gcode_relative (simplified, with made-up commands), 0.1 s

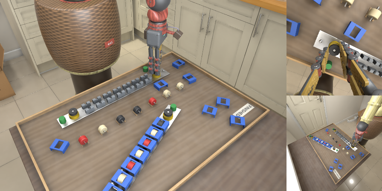R 491 -17 55, -1 0 -100, 26 -96 0, 27. Base. Camera 940 -641 599, -48 57 -67, 78 63 -2

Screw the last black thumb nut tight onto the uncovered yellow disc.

G91 G1 X0.0 Y0.0 Z0.0 A0.0 B0.0 C0.0 S17.8
